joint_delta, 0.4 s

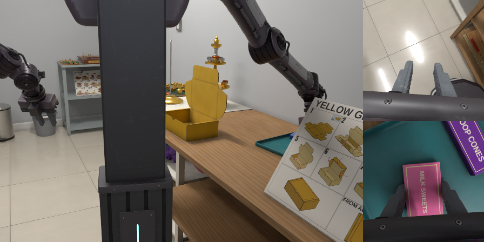R joints 6 36 44 31 -12 -73 134, 191 -694 21, -34 -2 -94, -7 100 0, 53. L joints 1 74 -60 116 -1 -32 69, 363 267 114, 51 -13 -85, -26 -97 0, 32. Torso joints 925. Base. Camera -820 46 456, 94 -21 -28, -21 -98 2

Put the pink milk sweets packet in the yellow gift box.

R465462541644478400513495 L500500500500500501500500 B500500500
